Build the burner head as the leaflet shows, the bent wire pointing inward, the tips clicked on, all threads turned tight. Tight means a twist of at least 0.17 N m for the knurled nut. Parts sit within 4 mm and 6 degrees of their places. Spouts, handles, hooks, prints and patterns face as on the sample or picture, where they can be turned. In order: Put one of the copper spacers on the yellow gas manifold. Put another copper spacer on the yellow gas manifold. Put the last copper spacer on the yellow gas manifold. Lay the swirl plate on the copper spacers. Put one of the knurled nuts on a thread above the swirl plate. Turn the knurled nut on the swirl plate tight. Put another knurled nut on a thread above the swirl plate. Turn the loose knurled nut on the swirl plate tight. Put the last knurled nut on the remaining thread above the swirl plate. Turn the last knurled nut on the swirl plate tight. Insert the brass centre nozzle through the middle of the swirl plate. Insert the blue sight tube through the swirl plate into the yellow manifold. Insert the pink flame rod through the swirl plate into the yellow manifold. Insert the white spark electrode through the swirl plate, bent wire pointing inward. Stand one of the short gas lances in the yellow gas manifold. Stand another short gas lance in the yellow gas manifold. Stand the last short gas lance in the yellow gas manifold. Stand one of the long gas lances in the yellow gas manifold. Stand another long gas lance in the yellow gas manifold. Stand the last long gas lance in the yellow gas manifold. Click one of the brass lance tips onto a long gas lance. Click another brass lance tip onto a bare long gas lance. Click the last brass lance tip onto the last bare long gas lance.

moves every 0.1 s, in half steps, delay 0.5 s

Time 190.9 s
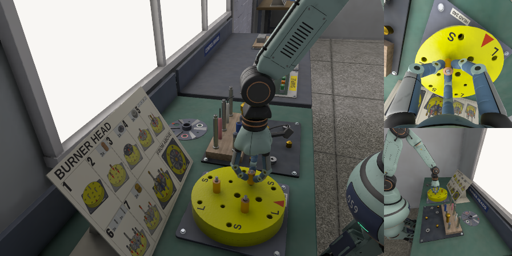C531 R539629399501600499467500406015t500485646i513508646m487508645e593497396

Rt500508496i488493493m510494494
Rt500503499i496498498m504498498
Rt500499500i501501500m499501500
Rt500497500i503502500m497502500
Rt500495500i504502500m496502500
Rt500482500i516509500m484509500
Rt500482500m485508501
Rt500487500
hold
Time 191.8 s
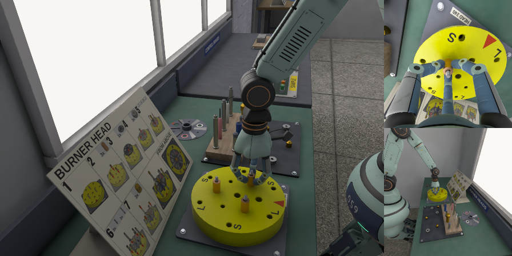C531 R540630399501600499467500406017t500484646i514509646m486509646e592497396

hold
R500498500
R500484500501502499500
R500464503
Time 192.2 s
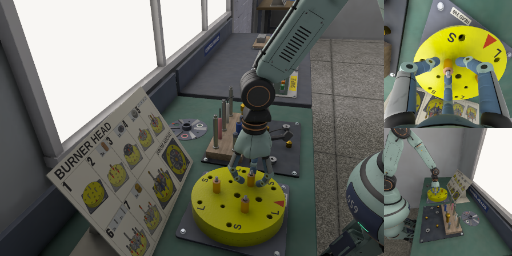C531 R540630399501600499467500406048t500467646i527516646m473516646e592497396

R494438514500508500500
R486422532500514500500
R474426554500518500500
R462440577500520500500
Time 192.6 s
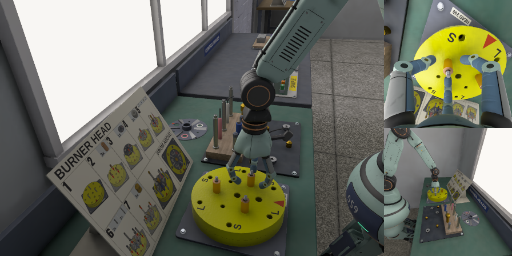C531 R539629399501600500466500406055t500465646i531518646m470517646e593497396

R456458591500520500500
R453472596501520499500
R452482600501518499500
R452488600501518501500
